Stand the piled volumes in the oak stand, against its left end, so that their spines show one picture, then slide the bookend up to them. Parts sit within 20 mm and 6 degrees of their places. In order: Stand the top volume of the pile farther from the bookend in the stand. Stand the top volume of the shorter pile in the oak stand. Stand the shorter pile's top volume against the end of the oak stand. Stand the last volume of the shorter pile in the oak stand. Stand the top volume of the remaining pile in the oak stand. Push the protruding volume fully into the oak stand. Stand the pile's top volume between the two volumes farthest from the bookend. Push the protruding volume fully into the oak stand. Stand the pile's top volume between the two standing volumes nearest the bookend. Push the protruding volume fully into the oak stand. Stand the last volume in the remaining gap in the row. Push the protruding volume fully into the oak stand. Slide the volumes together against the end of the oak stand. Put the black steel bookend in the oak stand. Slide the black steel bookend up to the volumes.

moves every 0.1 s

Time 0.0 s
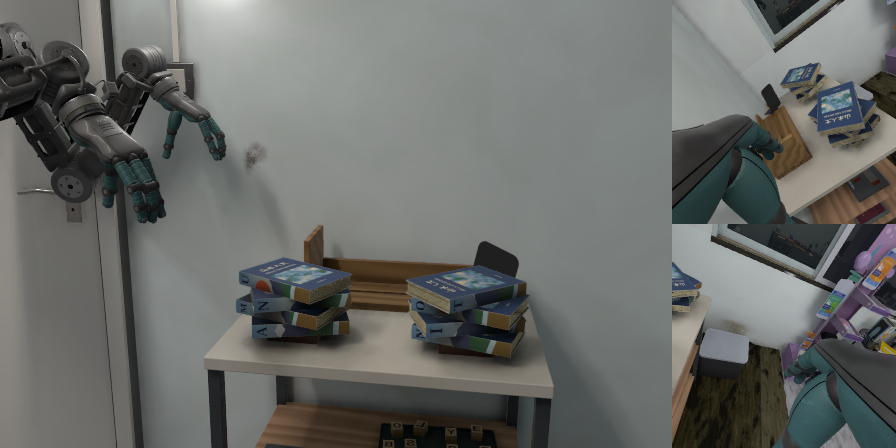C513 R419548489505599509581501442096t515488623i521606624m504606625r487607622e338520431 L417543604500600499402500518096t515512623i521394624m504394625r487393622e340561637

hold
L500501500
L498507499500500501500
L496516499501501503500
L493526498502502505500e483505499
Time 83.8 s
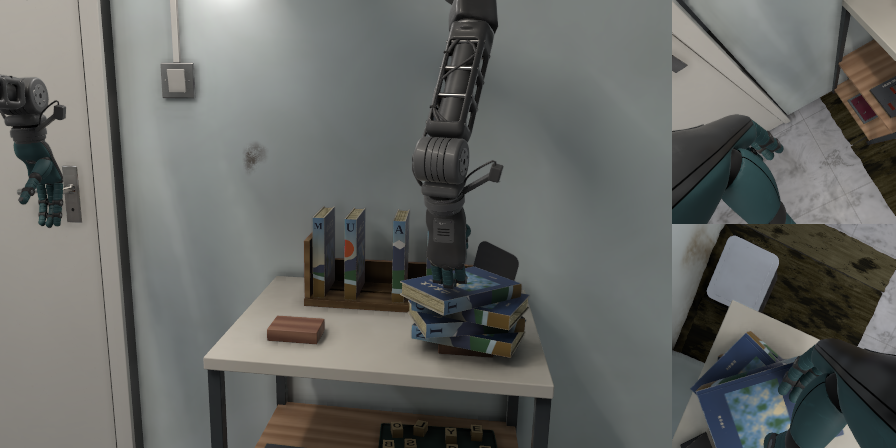C513 R549582525534553578481585451044t514518624i521576625m504576625r487577622e552458543 L351566562499583445491445417096t515512623i521394624m504394625r487393622e338494481

R464507458506510498500
R468512463505509499500
R476514474504506499500
R486512483502503499500
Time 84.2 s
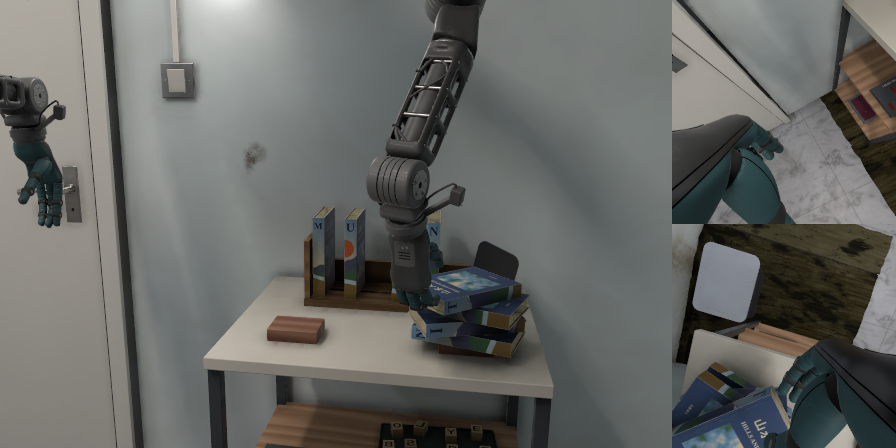C513 R536586510544546577477589460044t514518624i521576625m504576625r487577622e545468528 L351566562499583445491445417096t515512623i521394624m504394625r487393622e338494481

R494507492
R498502498500501500500
hold
hold
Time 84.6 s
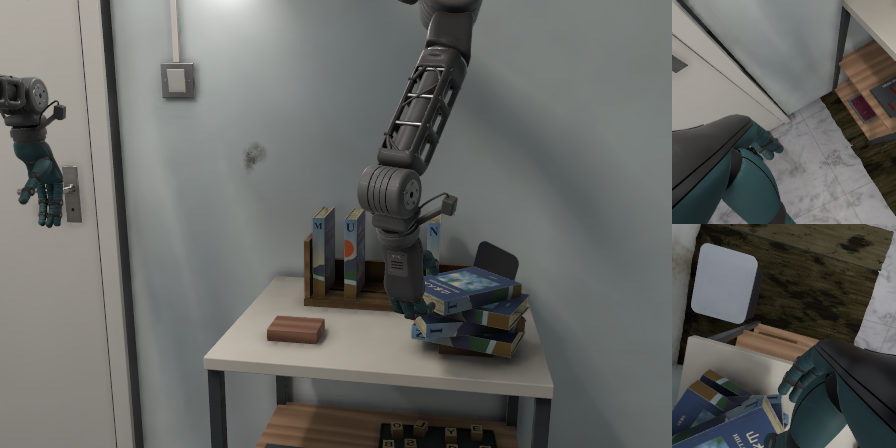C513 R534588507546545577477589461044t514518624i521576625m504576625r487577622e543471526 L351566562499583445491445417096t515512623i521394624m504394625r487393622e338494481

R501509503502500499500
R502518507504501498500
R503523512505501497500
R507522516505501497500
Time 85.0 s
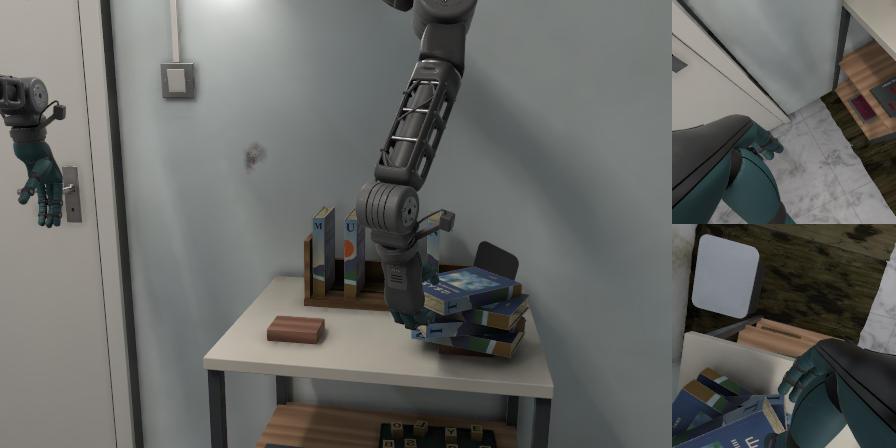C513 R535594510548540578479592466044t514518624i521576625m504576625r487577622e539475524 L351566562499583445491445417096t515512623i521394624m504394625r487393622e338494481

R511514520503501498500
R512505522t501504500i500496500m500495500r500494500
R514500522
R513500520500500500500i500496500m500495500r500494500
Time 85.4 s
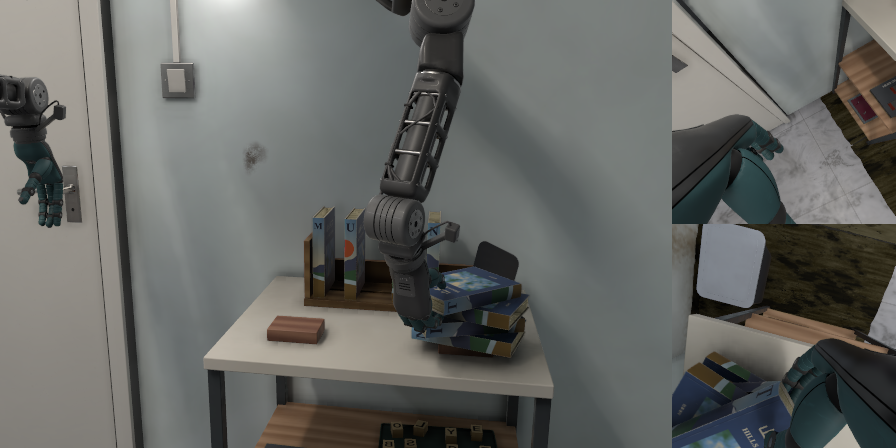C513 R540597519549537579481593468038t515520624i521573625m504573625r487572622e539477527 L351566562499583445491445417096t515512623i521394624m504394625r487393622e338494481

R509500515t500503500i500496500m500495500r500494500
R506500510t500503500m500495500r500494500
R504500505i500497500m500495500r500499499
Rt500503501i500497501m500501500r500501499
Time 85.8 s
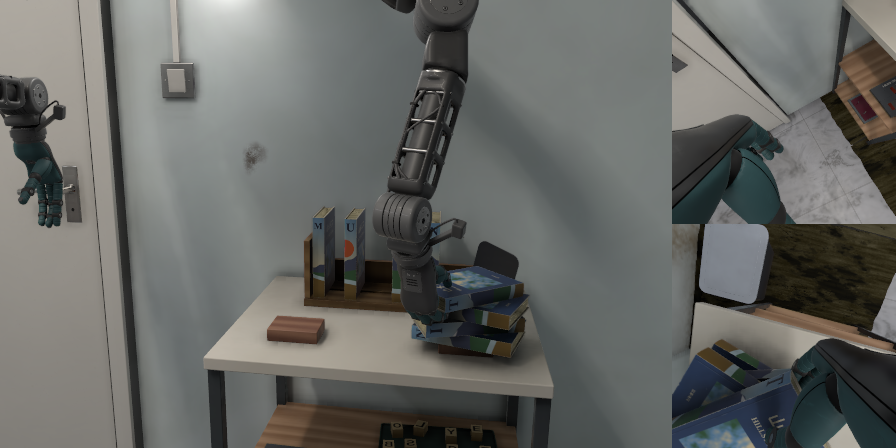C513 R543597524549537579481593468030t515524624i521569625m504568625r487568622e541475529 L351566562499583445491445417096t515512623i521394624m504394625r487393622e338494481

Ri500497501
Rt500504500i500501500
Rt500505500
R500499500t500506500
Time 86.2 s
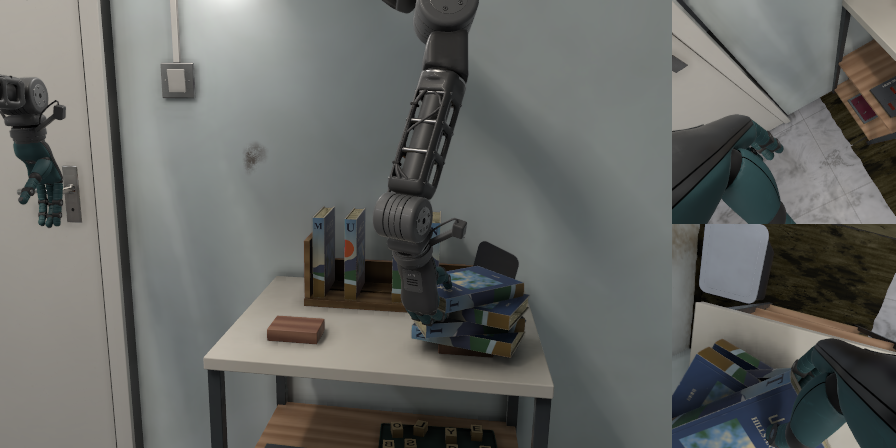C513 R543597524549537579481593468028t515527624i521570626m504570625r487571622e541475529 L351566562499583445491445417096t515512623i521394624m504394625r487393622e338494481

R500495500t499500500i500499500
R500492500501500500500t501511496i500491498m501495498r501498500
R500489500t502524491i500483496m501491497r501496499
R500488500500500500500t504533486i499480494m501489497r501495499
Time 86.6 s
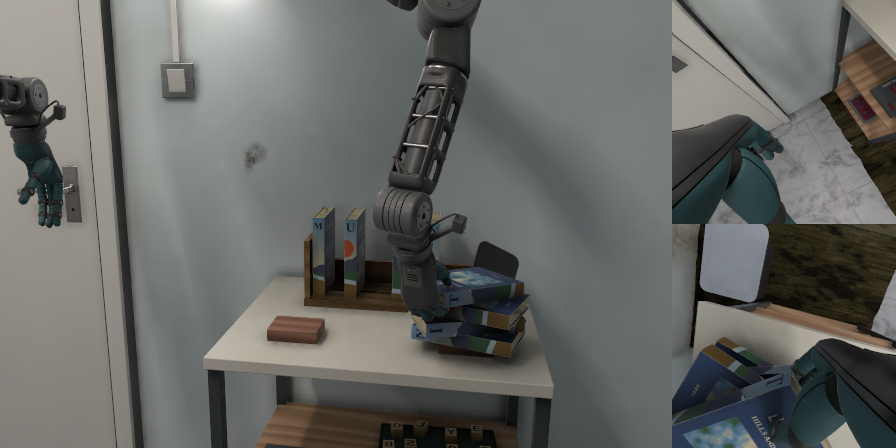C513 R543595524549536579481593469024t515530624i521569625m504569625r488571622e542473530 L351566562499583445491445417096t515512623i521394624m504394625r487393622e338494481

R501487501499500500500t503531487m500490497r500495499
R501486503t503531486i499481494m500490497
R502486504499500501500t503531486i500480494r500496499
R503487504t503532486m500490497r500496499
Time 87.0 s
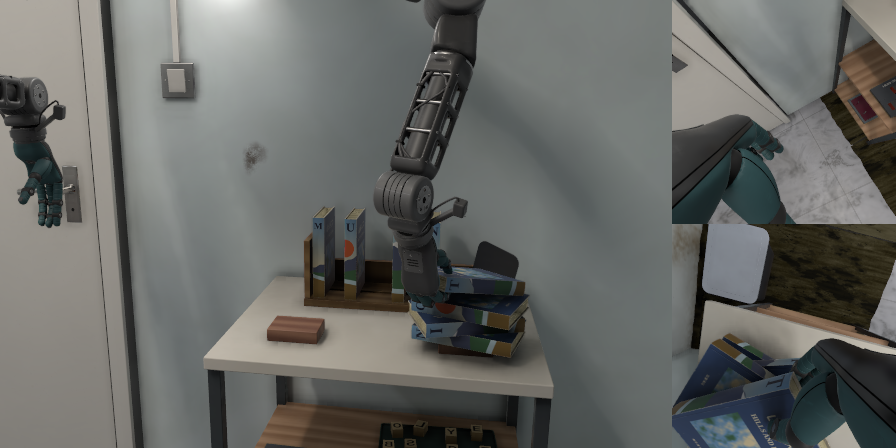C513 R543589525549538578480592467021t516531624i521567625m504567624r488568621e546469533 L351566562499583445491445417096t515512623i521394624m504394625r487393622e338494481

R503489503
R502492502500500500500
R501495501
hold
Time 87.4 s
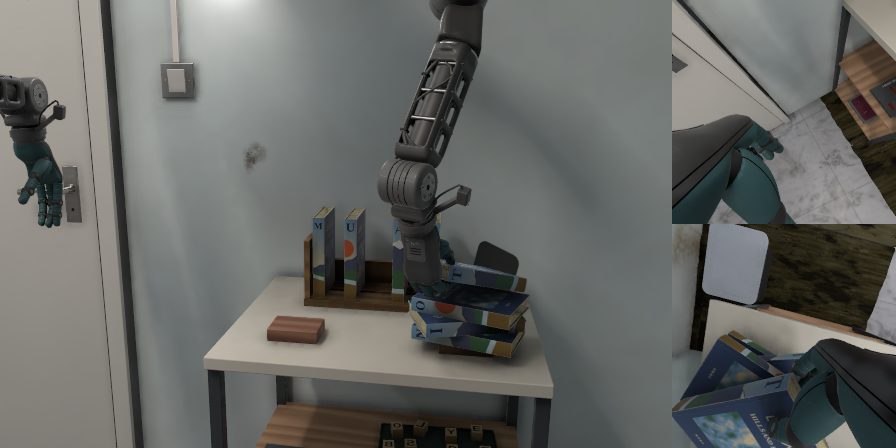C513 R544586526549540578479592466021t517531624i522567625m504566624r487566621e548465535 L351566562499583445491445417096t515512623i521394624m504394625r487393622e338494481

R500499500501500499500
hold
hold
R501496501499501502500t501533485m501492498
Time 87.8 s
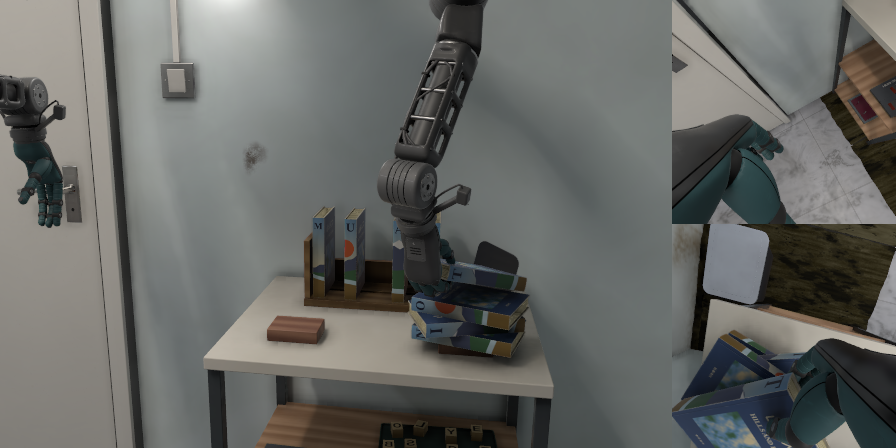C513 R544586526549539578479592466021t517531624i522567625m504566624r487566621e548465535 L351566562499583445491445417096t515512623i521394624m504394625r487393622e338494481

R502492504497502505500
R505486508493503509500
R506481511490504513500
R509477515488506517500
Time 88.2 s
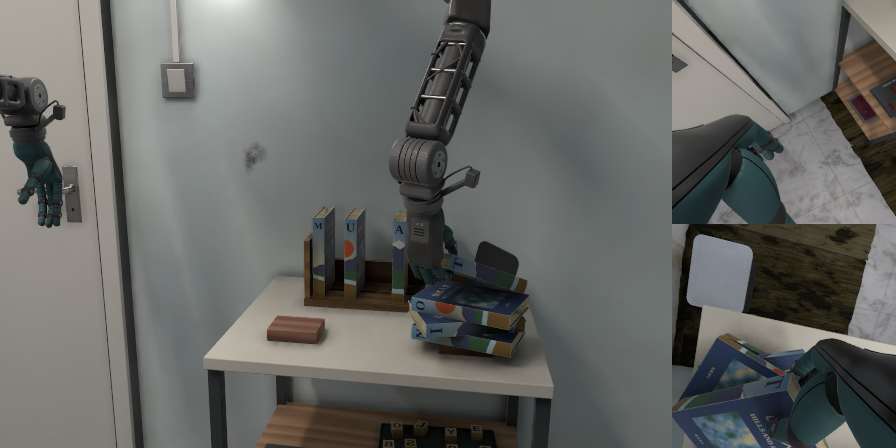C513 R545581529546554571466584458021t517531624i522567625m504567625r487567621e553456544 L351566562499583445491445417096t515512623i521394624m504394625r487393622e338494481

R511474518486507520500
R513472520486507519500
R513472520488507518500t500533485
R508473520491507518500
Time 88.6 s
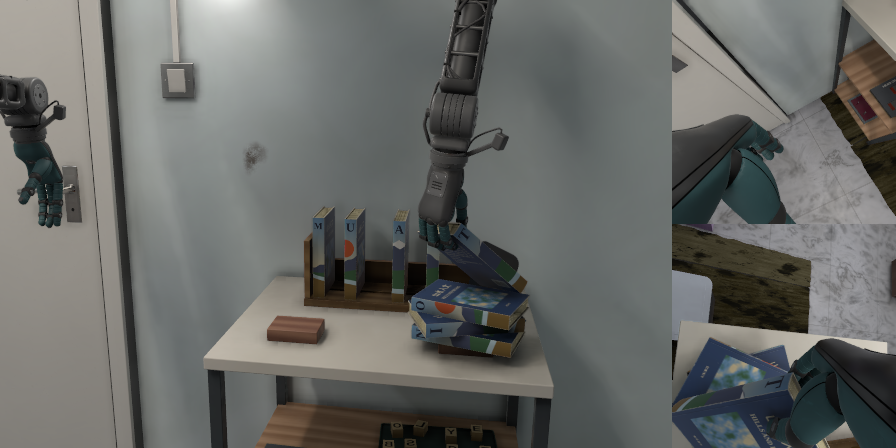C513 R550571536533578553440561449021t517531624i522567625m504567625r487567621e557437563 L351566562499583445491445417096t515512623i521394624m504394625r487393622e338494481

R502472520494508518500
R492473520497510519500
R480476519501513520500
R470482519505514521500
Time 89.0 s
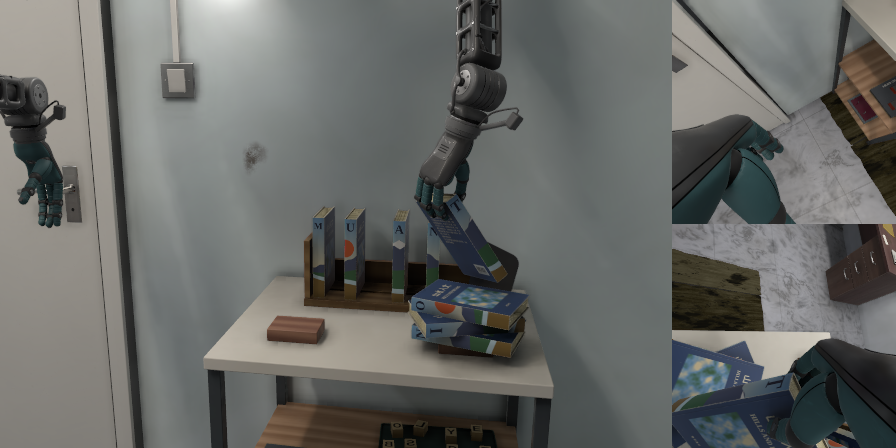C513 R548561543519587545421541454021t517531624i522567625m504567625r487567621e554426574 L351566562499583445491445417096t515512623i521394624m504394625r487393622e338494481

R464489518507515522500
R463497518508516522500
R464505517508516521500
R466514516508515519500
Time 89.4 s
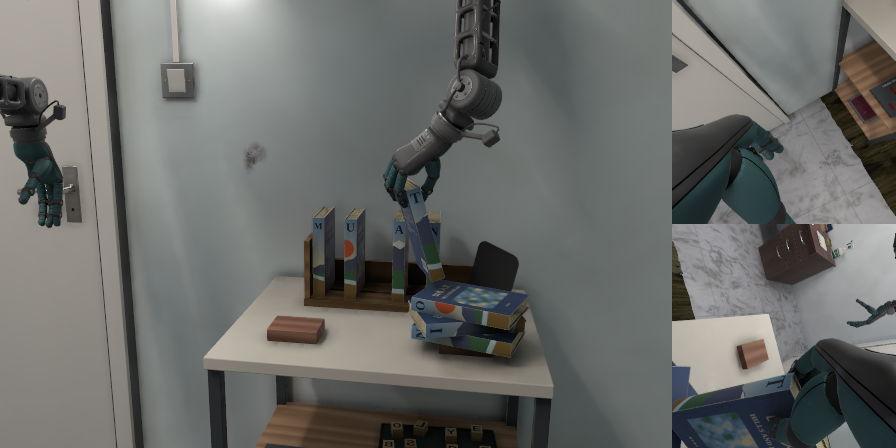C513 R530558552499585552403512480021t517531624i522567625m504567625r487567621e556430570 L351566562499583445491445417096t515512623i521394624m504394625r487393622e338494481

R468525514507514517500
R473532511506512515500
R479535508505509512500
R486531506504506508500
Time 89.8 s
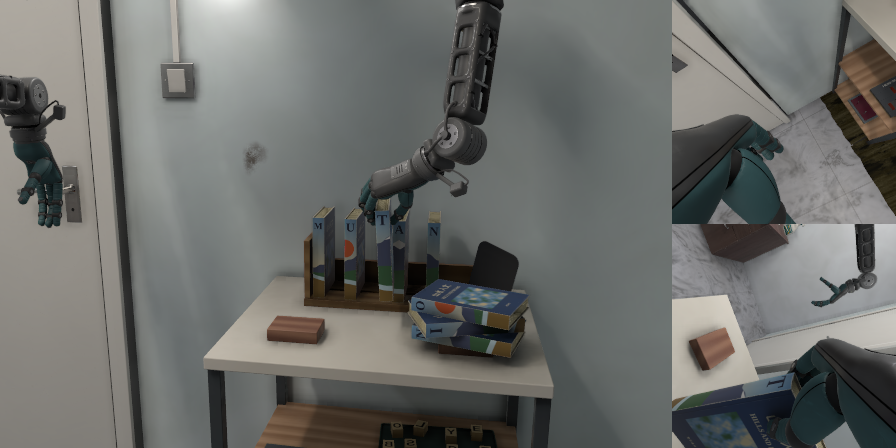C513 R518571558490579560401490497021t517531624i522567625m504567625r487567621e556447555 L351566562499583445491445417096t515512623i521394624m504394625r487393622e338494481

R491523504503504505500t499533485
R495514502501502503500
hold
hold
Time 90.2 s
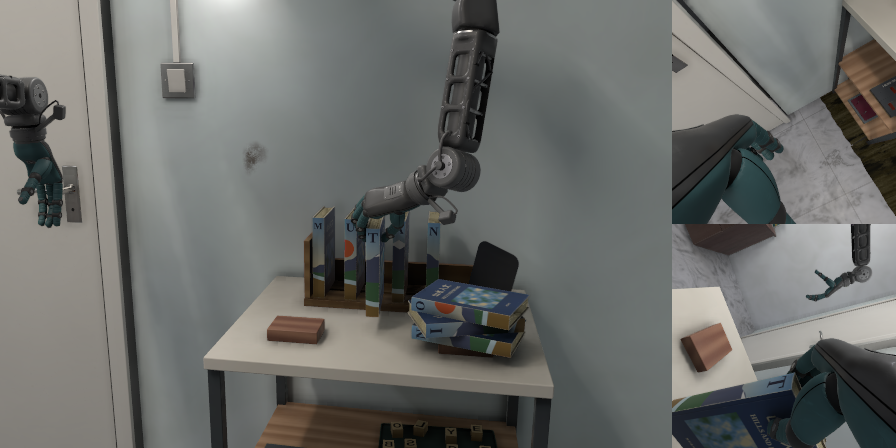C513 R514578559488578562401484501021t516531624i522567625m505567625r487568621e554455550 L351566562499583445491445417096t515512623i521394624m504394625r487393622e338494481

hold
hold
R500499500500501500500
R500499501499501500500
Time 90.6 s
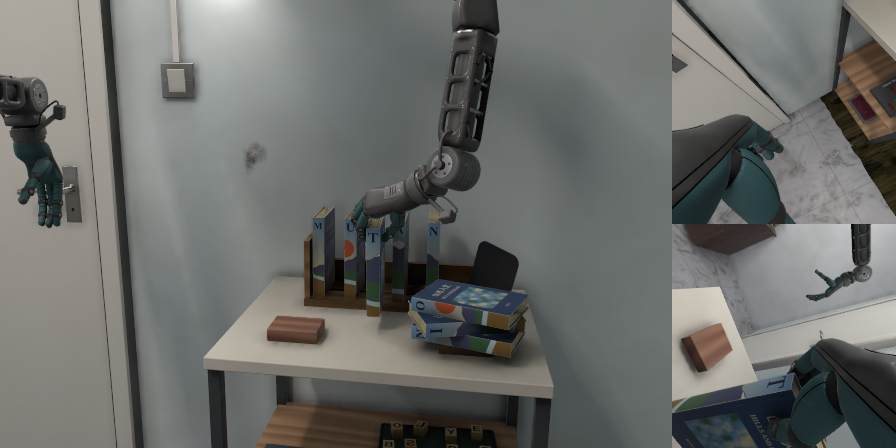C513 R515578559488578562401484501021t516531624i522567625m505567625r487568621e554455550 L351566562499583445491445417096t515512623i521394624m504394625r487393622e338494481

R500500503497501501500
R501500506496502501500
R503500513497502500500
R504500522498501500500
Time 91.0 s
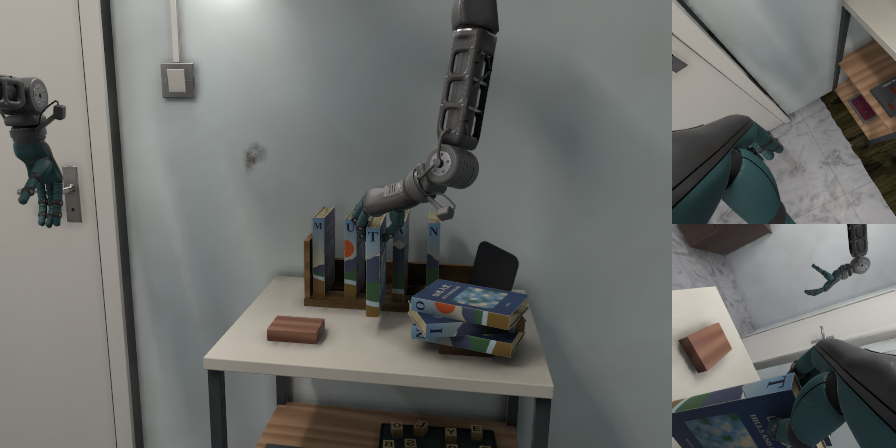C513 R515578561489581558401484504021t516531624i522567625m505567625r487568621e554454552 L351566562499583445491445417096t515512623i521394624m504394625r487393622e338494481

R506501533
R508501539
R510502541500500500500
R510503538
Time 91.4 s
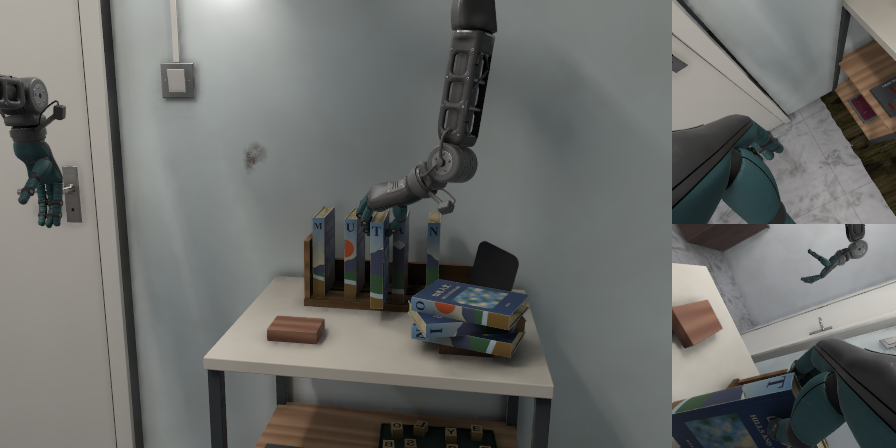C513 R518579577489582557401484504021t516531624i522567625m504567625r487568621e554453556 L351566562499583445491445417096t515512623i521394624m504394625r487393622e338494481

R508506527
R505507515
R502507506
R502505502500500500500t499525490i499485495m500493497
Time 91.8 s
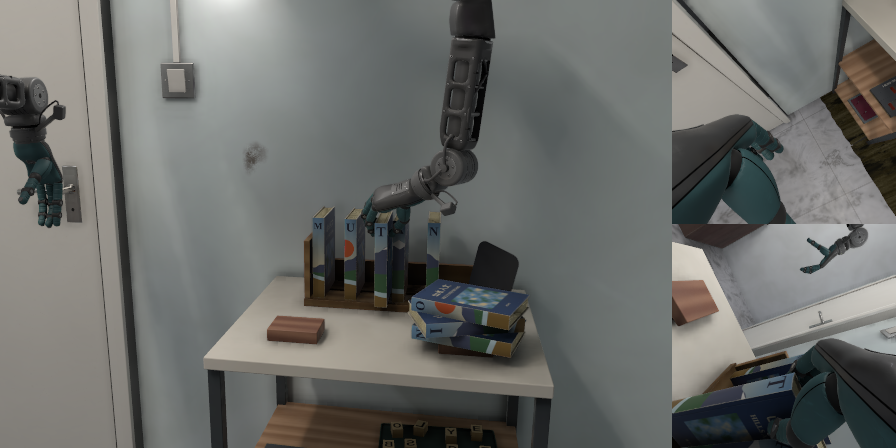C513 R520582585489582557401483504021t516531624i522567625m504567625r487568621e553456557 L351566562499583445491445417096t515512623i521394624m504394625r487393622e338494481

R501503500t499509498i499495499m500498499r500499500
Rt500499500i500501500m500501500r500501500
Rt500497500i500504500m500503500r500504500
Rt500496499i501505500m500505500r500506500
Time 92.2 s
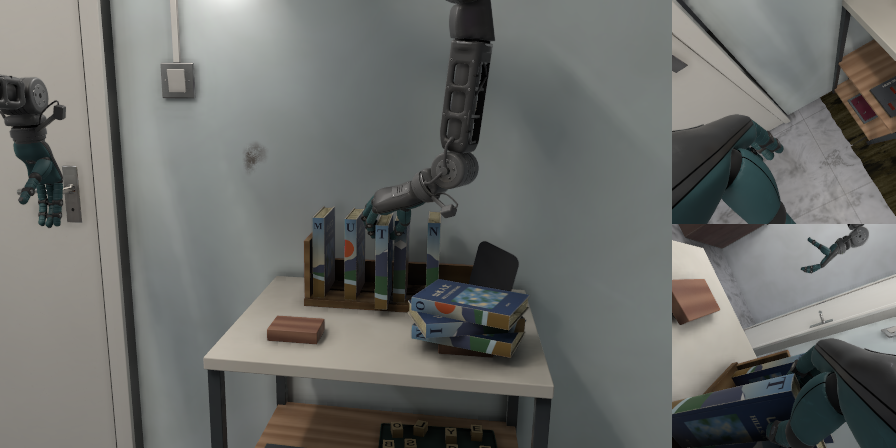C513 R520583585489582557402483504026t516528625i522569625m504569625r487570621e553457556 L351566562499583445491445417096t515512623i521394624m504394625r487393622e338494481

Rt499491499i500507500m500507500r500506500
Rt499491500i500503500m500503500r500501500
Ri499500500m500499500
R500500500t499494500i499500500m499500500r500501500
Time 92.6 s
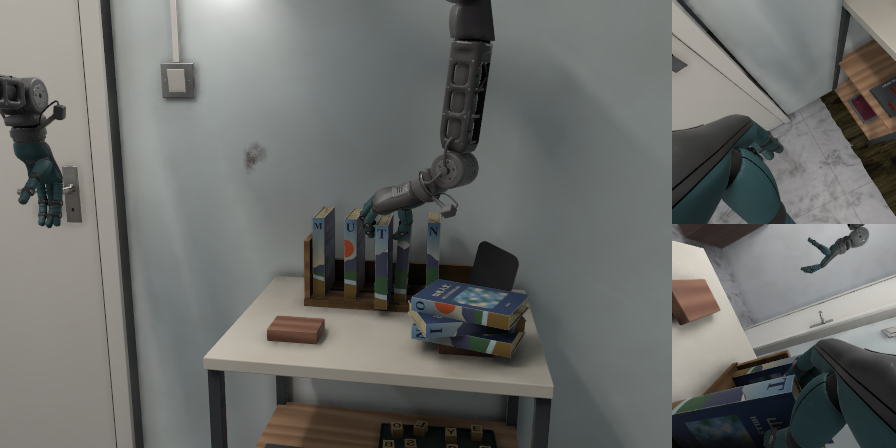C513 R520583585489582557402483504038t515521624i522574625m504574625r487574621e553457556 L351566562499583445491445417096t515512623i521394624m504394625r487393622e338494481

R499500495m500501500r500501500
R498501488
R496503477t500500501
R494504469t500502500
